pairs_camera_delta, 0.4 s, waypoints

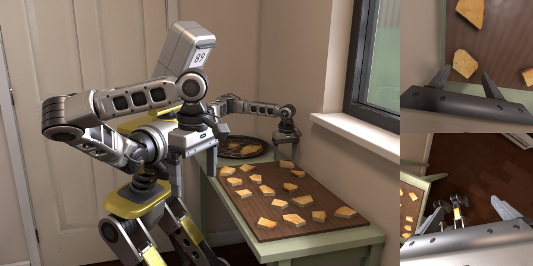R -11 103 769, 2 95 31, -61 25 -75, 110. L 380 107 1600, 2 95 31, -99 7 -14, 71. Base. Camera 650, -2 -95 -31

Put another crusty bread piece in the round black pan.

R: position x=+0 y=+0 z=+0 | L: position x=+6 y=+3 z=-9 rotation rx=-0.1 ry=+0.2 rz=+0.2 | base forward=+0 left=+0 turn_left=+0.0
